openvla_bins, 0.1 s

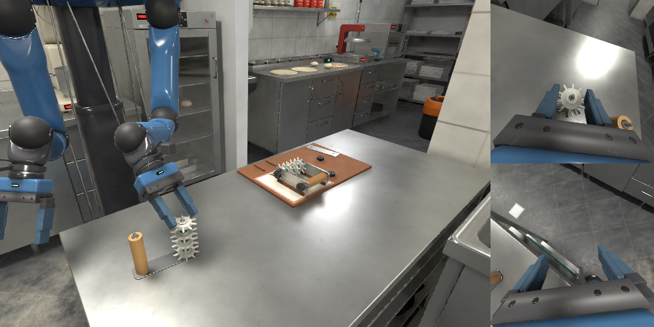R -482 155 604, -5 99 -9, -100 -5 8, 94. L -143 120 642, 57 81 -14, -65 34 -68, 48. Base. Camera 509, 1 -89 -45

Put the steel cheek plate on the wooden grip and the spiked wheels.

128 128 128 128 128 128 255 129 118 131 125 122 131 146 128 128 128
